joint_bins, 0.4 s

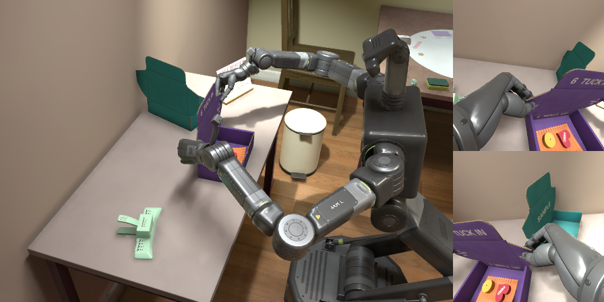R joints 83 52 -63 95 82 -44 64, 628 -153 974, 9 78 -62, 99 -11 0, 0, tips 15 39 125, 21 53 126, 4 54 125, -13 52 122, -28 50 109. L joints 85 52 -66 94 83 -43 63, 630 145 974, 8 -78 -62, -100 -10 0, 0, tips 15 -37 124, 21 -51 126, 4 -52 124, -13 -49 123, -28 -50 110. Torso joints 189. Base. Camera 269 1179 1861, 18 -75 -64, -97 -25 2

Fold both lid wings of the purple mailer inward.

125 130 126 173 31 95 247 0 128 128 128 128 128 128 128 128 128 128 127 127 128 128 128 125 131 126 174 29 96 249 0 128 128 128 128 128 128 128 128 128 128 129 127 128 128 128 128 128 128 128
